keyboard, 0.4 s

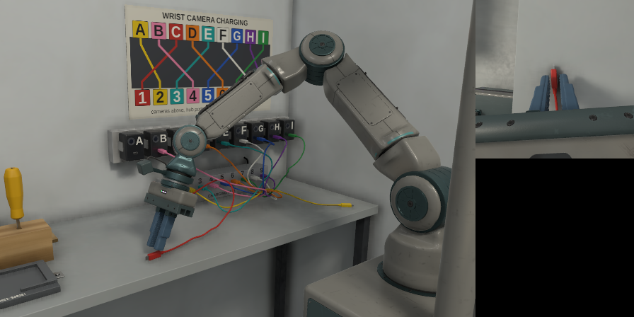R -166 368 846, -28 91 -30, -73 -1 68, 14. Camera 401, 0 21 98, 100 -2 0

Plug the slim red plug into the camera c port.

> f14 w1
